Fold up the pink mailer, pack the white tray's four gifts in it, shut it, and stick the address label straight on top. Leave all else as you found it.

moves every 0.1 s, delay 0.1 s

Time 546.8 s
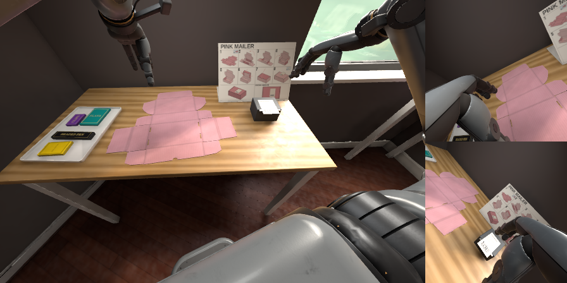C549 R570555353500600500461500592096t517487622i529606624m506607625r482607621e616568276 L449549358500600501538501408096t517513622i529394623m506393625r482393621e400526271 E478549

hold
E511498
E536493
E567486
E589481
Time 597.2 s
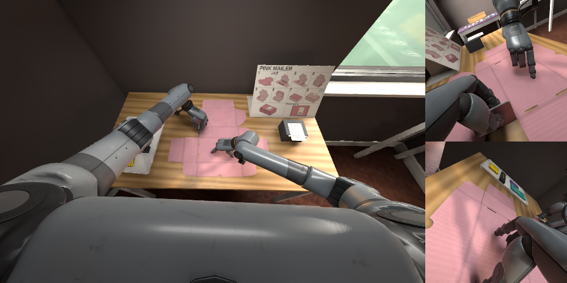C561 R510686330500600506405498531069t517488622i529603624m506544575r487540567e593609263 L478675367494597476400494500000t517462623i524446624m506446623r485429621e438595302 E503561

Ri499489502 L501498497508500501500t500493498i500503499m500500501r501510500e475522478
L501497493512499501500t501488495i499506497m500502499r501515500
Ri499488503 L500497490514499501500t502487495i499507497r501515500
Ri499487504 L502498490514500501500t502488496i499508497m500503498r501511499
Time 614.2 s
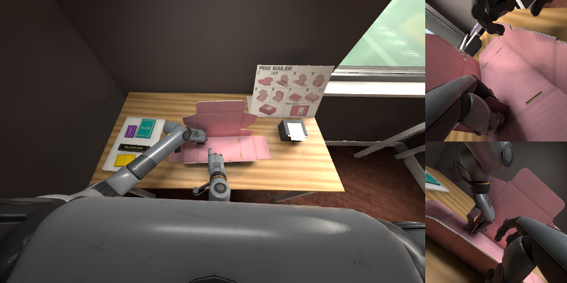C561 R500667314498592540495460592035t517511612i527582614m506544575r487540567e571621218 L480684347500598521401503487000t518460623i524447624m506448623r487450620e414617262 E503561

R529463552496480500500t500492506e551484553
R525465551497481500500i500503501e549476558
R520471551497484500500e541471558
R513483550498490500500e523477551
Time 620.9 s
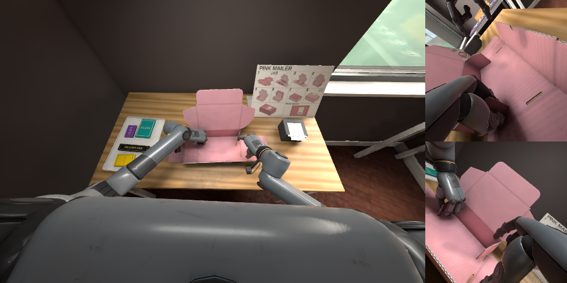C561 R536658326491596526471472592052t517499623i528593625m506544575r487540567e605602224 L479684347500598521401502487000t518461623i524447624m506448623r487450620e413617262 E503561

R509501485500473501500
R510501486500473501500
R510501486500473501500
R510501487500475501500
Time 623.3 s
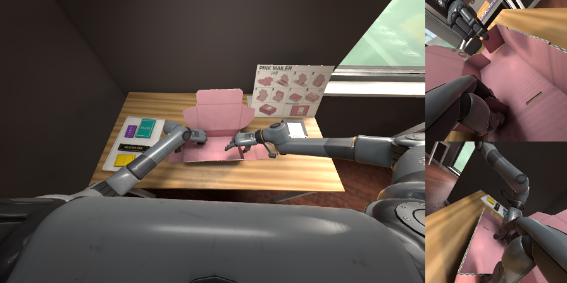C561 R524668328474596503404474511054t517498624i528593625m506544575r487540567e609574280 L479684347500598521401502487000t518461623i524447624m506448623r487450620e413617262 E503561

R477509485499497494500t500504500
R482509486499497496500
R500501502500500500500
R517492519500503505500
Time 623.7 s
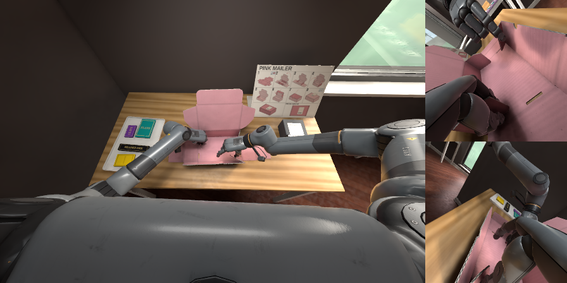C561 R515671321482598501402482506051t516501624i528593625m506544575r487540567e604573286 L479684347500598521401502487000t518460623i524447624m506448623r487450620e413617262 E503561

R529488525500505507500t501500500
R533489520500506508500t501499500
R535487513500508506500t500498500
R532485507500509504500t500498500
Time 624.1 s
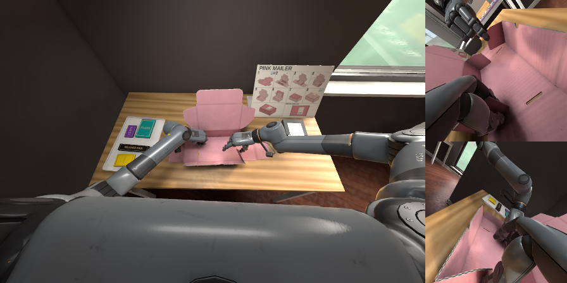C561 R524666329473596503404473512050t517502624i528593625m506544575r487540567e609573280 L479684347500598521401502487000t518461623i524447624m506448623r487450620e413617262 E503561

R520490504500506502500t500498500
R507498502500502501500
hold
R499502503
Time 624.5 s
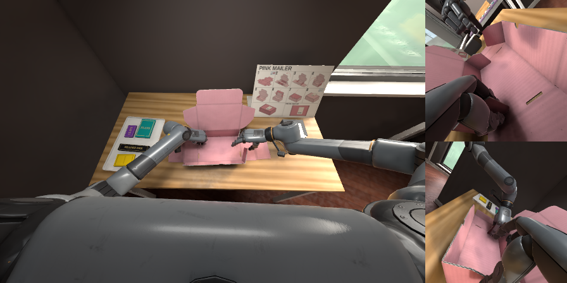C561 R533661330470595506407469519052t517500624i528593625m506544575r487540567e614571273 L479684347500598521401502487000t518461623i524447624m506448623r487450620e413617262 E503561

hold
hold
R516500514497506497500t500504499i500496498
R532499525495512494500t500508494i499490491
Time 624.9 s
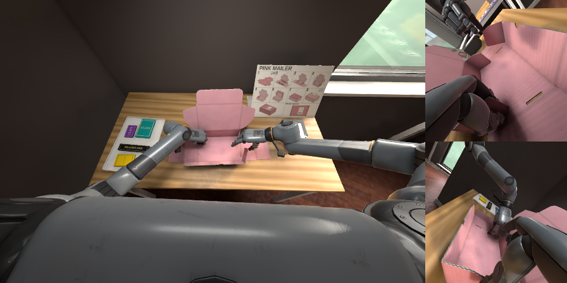C561 R533661330470595506407469519053t517499624i528593625m506544575r487540567e615571272 L479684347500598521401502487000t518461623i524447624m506448623r487450620e413617262 E503561

R540500529494514493500t500512487i499488487
R540502526494511493500t500513494i499493499m500500499r500500499
R541509519496506495500t500498500i500501499
R541516512t500500496i500500496
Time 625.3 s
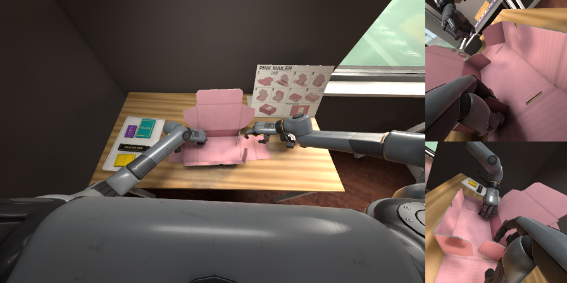C561 R551661341481598503410481538032t517514615i527581618m506544575r487540567e615565274 L479684347500598521401502487000t518460623i524447624m506448623r487450620e413617262 E503561

R542521507500499500500t501506498i500492496m500500499r500500499
R541524506500498501500t500499498i500500498m500500501r500500501
R536530505t500501500i500499499m500500501r500500501
R528532504500499500500t500507498i499493497m500500498r500500498
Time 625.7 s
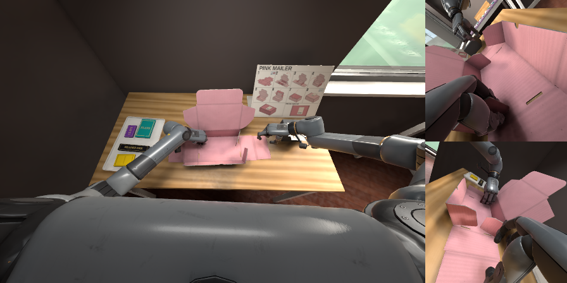C561 R569670343480598502409481537031t517514614i527578614m506544575r487540567e615569273 L479684347500598521401502487000t518461623i524447624m506448623r487450620e413617262 E503561

R516522503t500500499i500501500m500500499r500500499
R505509503t500505499i500496499m500500498r500500498
Rt500495498i501506500m500500502r500500501
R500502502
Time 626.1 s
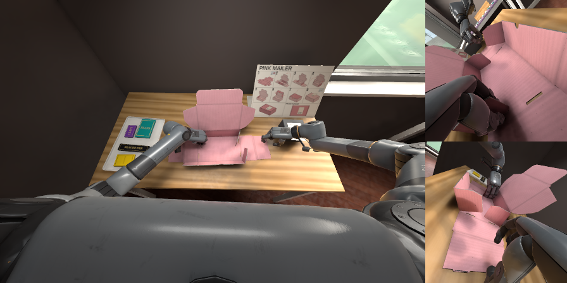C561 R575677343480598503409480537025t517518612i526575612m506544573r487540565e612576274 L479684347500598521401502487000t518460623i524447624m506448623r487450620e413617262 E503561

R499499502t500492503i501508505
R491489504500500499500t500490510i501511512r500500501
R481478506501500498500t500487512i501511511
R472476507502499496500
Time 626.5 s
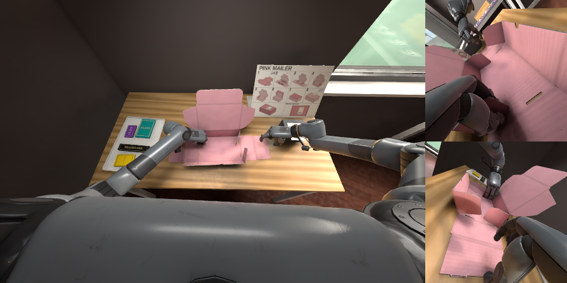C561 R572674344481598503409481537043t517507619i527588622m506544575r487540567e612574274 L479684347500598521401502487000t518461623i524447624m506448623r487450620e413617262 E503561

R466481507504499493500i500503502
R462486507505500491500
R461488507506500490500
R460488507506499491500
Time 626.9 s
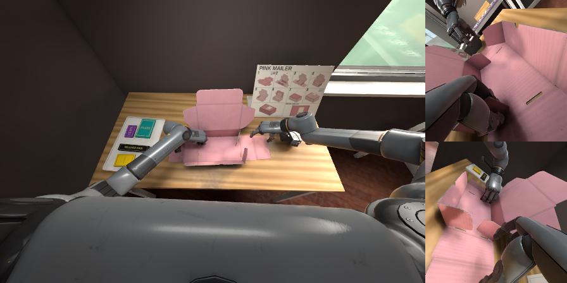C561 R558666346492599509407489535052t517500624i528593625m506544575r487540567e614566275 L479684347500598521401502487000t518461623i524447624m506448623r487450620e413617262 E503561

R461489507506499491500
R466494507505500492500
R472500507504500493500
R482509506502499496500
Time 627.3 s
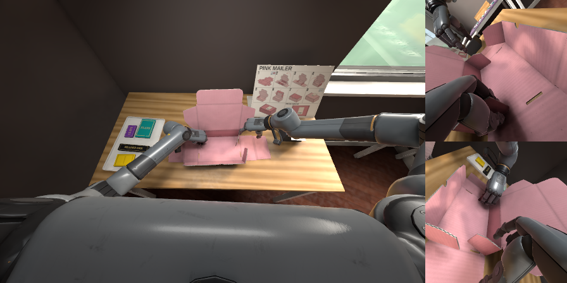C561 R543662348505598518406498534052t517500624i528593625m506544575r487540567e610559284 L479684347500598521401502487000t518460623i524447624m506448623r487450620e413617262 E503561

R490516506
R497521504500500500500
R499521503
R501520502
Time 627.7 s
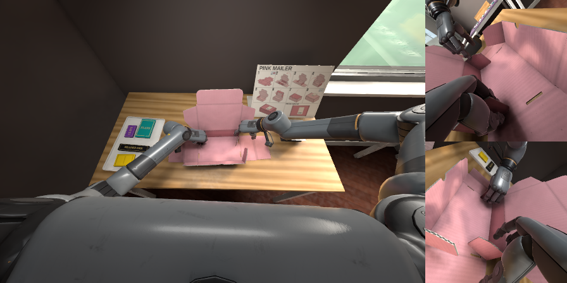C561 R539668349507598519406500534052t517500624i528593625m506544575r487540567e606562288 L479684347500598521401502487000t518461623i524447624m506448623r487450620e413617262 E503561

R501517502
R505512499
R508505497
R510502497
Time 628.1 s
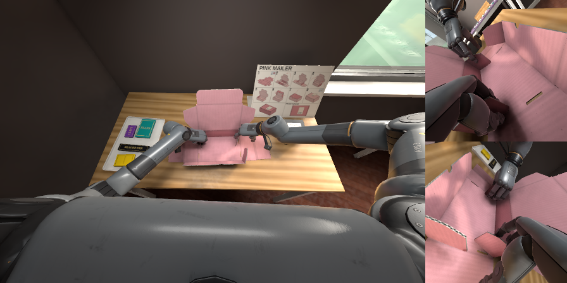C561 R541674348507598519406500534052t517500624i528593625m506544575r487540567e606568287 L479684347500598521401502487000t518460623i524447624m506448623r487450620e413617262 E503561

R509501499
R509502499
R509502499i500497500
R507502500
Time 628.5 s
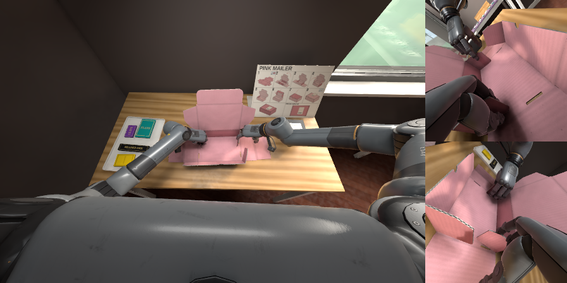C561 R544673347507598520406500534054t517500624i528597624m506544575r487540567e608568284 L480684347500598521401503487000t518460623i524447624m506448623r487450620e413617262 E503561

R504500501i499493501
R499488502i499491501
R496475503499500502500i499490501
R502470502495502507500i499490501
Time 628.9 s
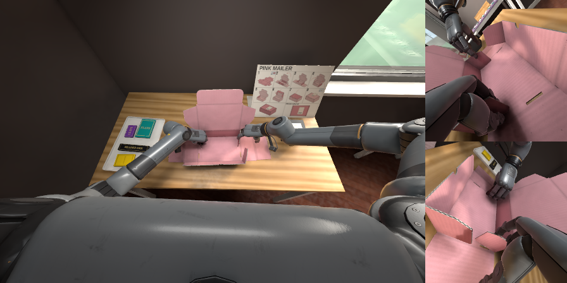C561 R544670346507598520406500534053t517500624i528596624m506544575r487540567e609566283 L479684346500598521401502487000t518460623i524447624m506448623r487450620e413617262 E503561

R510475498491503511500
R516482495488504516500i500501500
R518490494488504518500i500504500
R513496497492503512500i500504500
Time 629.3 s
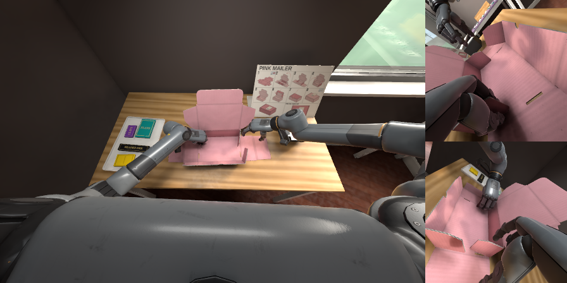C561 R547660344493599509408490538050t517500624i527588625m506544575r487540567e614561278 L479684347500598521401502487000t518461623i524447624m506448623r487450620e413617262 E503561

hold
R499501503499500501500i500501500
Ri500501500
hold
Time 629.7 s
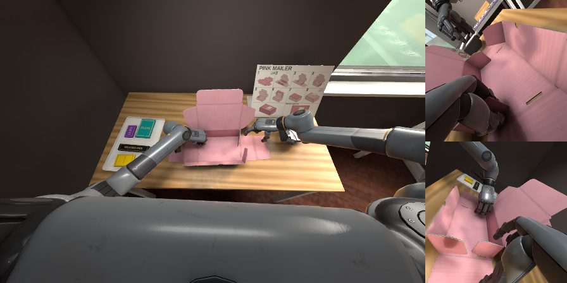C561 R550659343482598503411483541052t517500624i528592625m506544575r487540567e615563274 L479684347500598521401502487000t518460623i524447624m506448623r487450620e413617262 E503561

R502503502t500502500i500498500
R513509503500499500500t500506497i500492493
R526516505500498501500t500510490i499489488
R532519505500498501500t500512490i500493495
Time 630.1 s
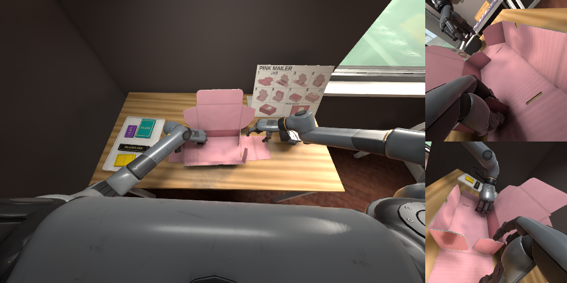C561 R554661343482598503410482540044t517505622i527585621m506544575r487540567e616564274 L480684347500598521401502487000t518460623i524447624m506448623r487450620e413617262 E503561

R532520505500498501500t500512499i499490499m500500498r500500498
R531521504499498501500t500499497i500498495m500500499r500499500
R529522505500498500500t500501500i500498499r500500499
R525526504t500511496i499491498m500500498r500500498
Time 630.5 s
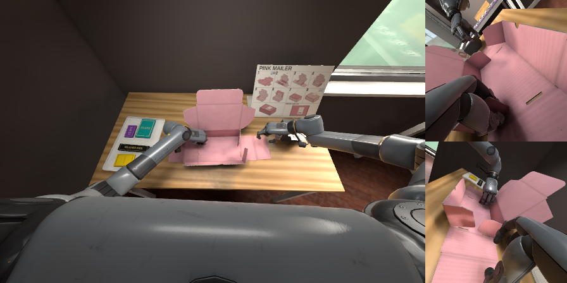C561 R568669344480598502409481538030t518514615i527577614m506544574r487540566e614570273 L479684347500598521401502487000t518460623i524447624m506448623r487450620e413617262 E503561

R520527503500499500500t499499495i500502497m500500501r500500501
R512519503t500502499i500497497m500500499r500501500
Rt500492498i501507498m500500502r500500502
Rt500496498m500500501r500500501
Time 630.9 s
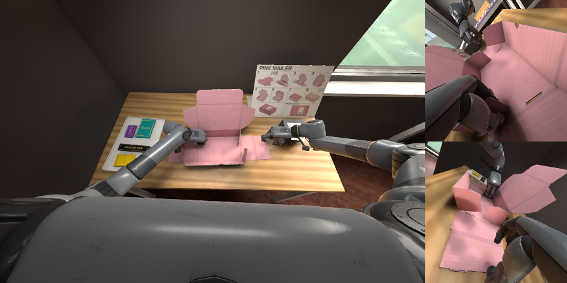C561 R575677344480598502409480536026t517517612i526575612m506544574r487540566e611577274 L479684347500598521401502487000t518461623i524447624m506448623r487450620e413617262 E503561

R499501502t500496498
R499504502
R500516502
R500528501
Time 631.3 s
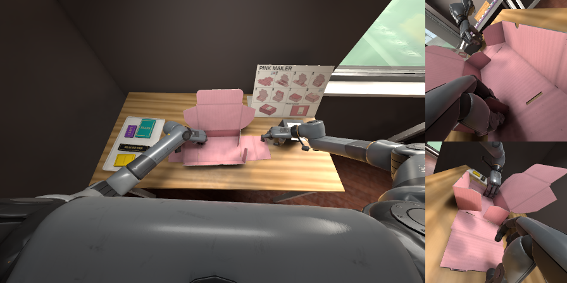C561 R575678344480598503409481536032t517513610i527580612m506544575r487540567e611578274 L479684347500598521401502487000t518460623i524447624m506448623r487450620e413617262 E503561

R499526501
R499517502
R500511502
R500509501
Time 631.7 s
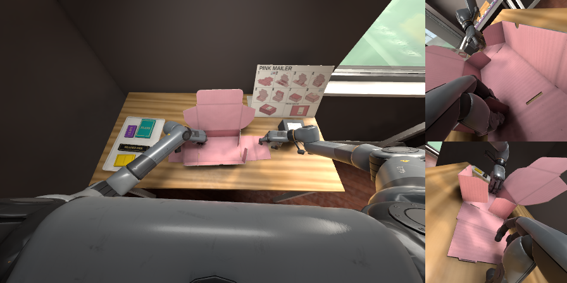C561 R575687344480598503409480536033t517513610i527580612m506544575r487540567e606585276 L479684347500598521401502487000t518460623i524447624m506448623r487450620e413617262 E503561

hold
hold
R499506502
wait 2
R496505501t500498502
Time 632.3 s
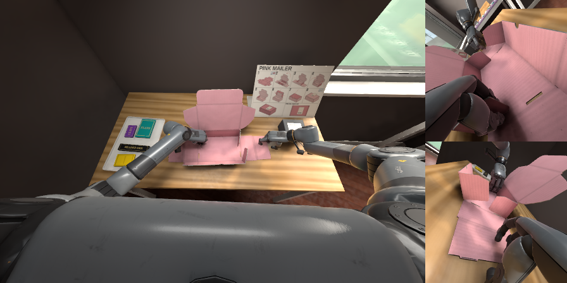C561 R575688345481598503409481537032t518513609i527580612m506544575r487540567e606586276 L479684347500598521401502487000t518460623i524447624m506448623r487450620e413617262 E503561

R493505501
R490504501499500501500t500498502
R489504501
R490504501
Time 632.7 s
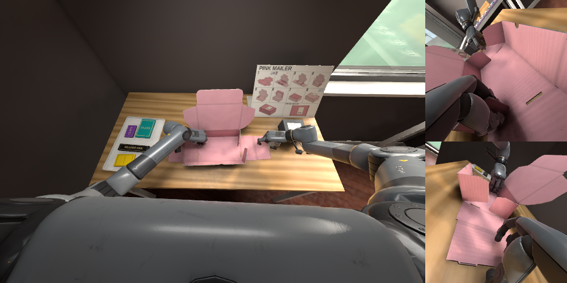C561 R573688344481598502409482537033t517512610i527580612m506544575r487540567e606585276 L479684347500598521401502487000t518460623i524447624m506448623r487450620e413617262 E503561

R490504501500500501500
Rt500500501
R496504501
hold
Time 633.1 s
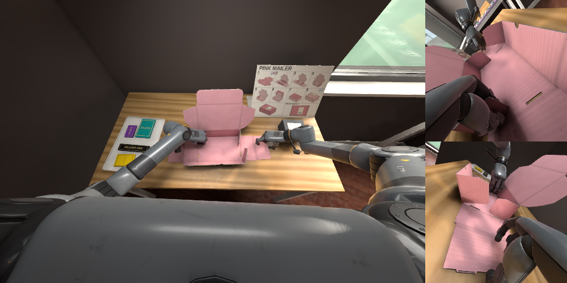C561 R570687344481598502409482537034t517511611i527580612m506544575r487540567e606585276 L479684347500598521401502487000t518461623i524447624m506448623r487450620e413617262 E503561

hold
R495504501t501501501
R494504501
Rt501502500
hold
Rt502503500
hold
Rt502503500
R494502501500500503500t502504500
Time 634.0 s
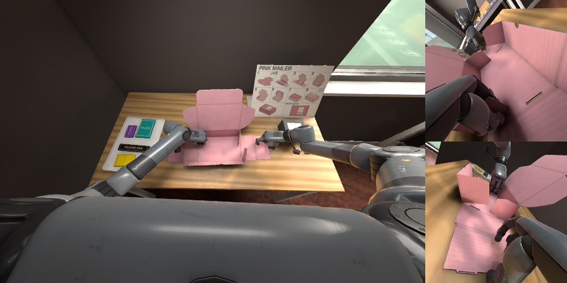C561 R570687344482598502409482537034t516511611i527580612m506544575r487540567e606585276 L479684347500598521401502487000t518461623i524447624m506448623r487450620e413617262 E503561

R494500501
R494498501501500504500
R494496501t503505499
R493494501500500503500
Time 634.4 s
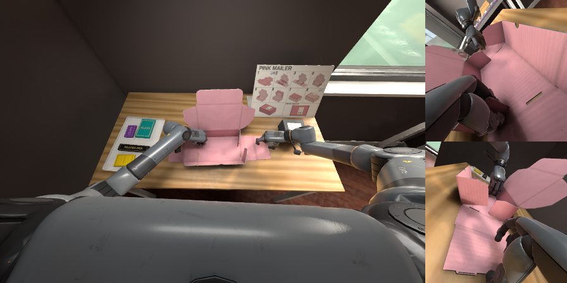C561 R570686344479598504409479537035t516510612i527580612m506544575r487540567e606585275 L479684347499598521401502487000t518461623i524447624m506448623r487450620e413617262 E503561

R493492502500500503500t503506498
R492490502501500504500
R490487502501500504500t504507498
R488486502501500505500t504507497
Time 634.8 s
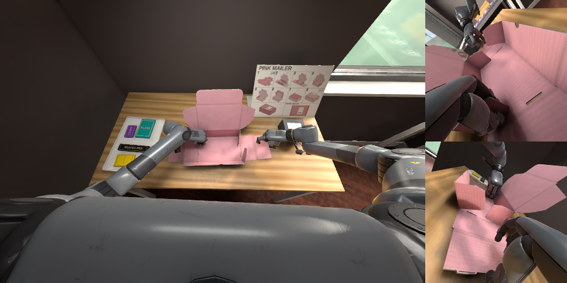C561 R570683344476597505410476536035t516510611i527580612m506544575r487540567e608583274 L479684347499598521401502487000t518461623i524447624m506448623r487450620e413617262 E503561

R486486502500500505500
R483487501500500504500
R483488501500500503500t503506498
R482489501500500503500t502505499
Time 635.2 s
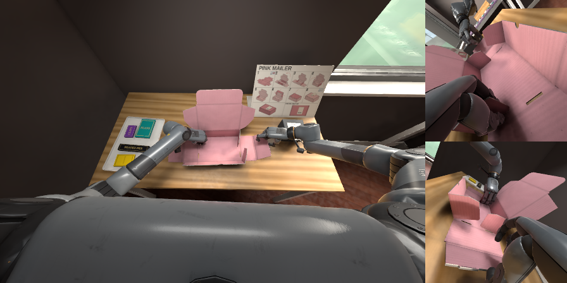C561 R567677344472596506411472536032t518513609i527580612m506544575r487540567e611580272 L479684347499598521401502487000t518461623i524447624m506448623r487450620e413617262 E503561

R484492502t502504500
R497501502t502503501
R512510503499500500500t501502502
R521513503499500499500t500501502
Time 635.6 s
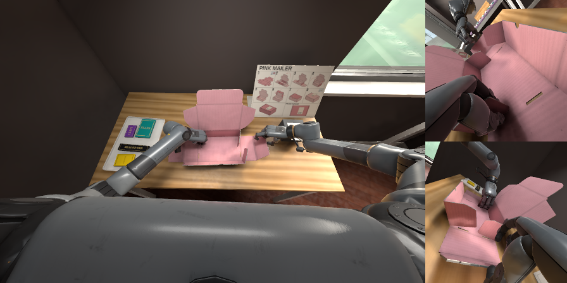C561 R565673344471595506412470536030t519515608i527580612m506544575r487540567e613578271 L479684347500598521401502487000t518460623i524447624m506448623r487450620e413617262 E503561

R522511503499500498500t500500502
R515507502 L497520497
R506503502t499498500
Rt498497500
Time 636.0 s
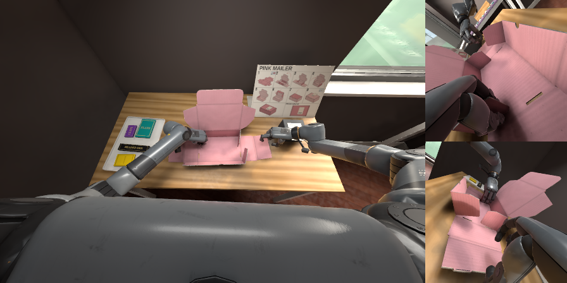C561 R573677344472596506411472536030t519516611i527580612m506544575r487540567e611580272 L479684347500598521401502487000t518461623i524447624m506448623r487450620e413617262 E503561

hold
R501503503500501501500
R505509502502505505500
R508516500504509510500
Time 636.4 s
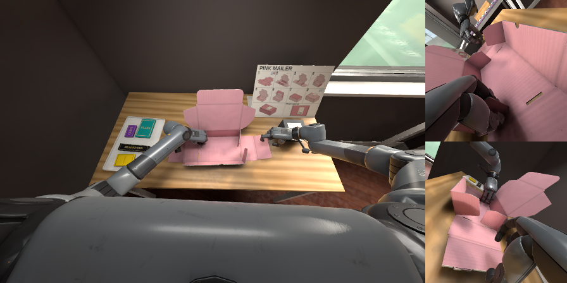C561 R573677344471595507412471537032t517513610i527580612m506544575r487540567e611580272 L480684347500598521401502487000t518461623i524447624m506448623r487450620e413617262 E503561

R511520498506512512500
R510518499506511511500
R501512500504507508500 L496520497
R491506502502503504500
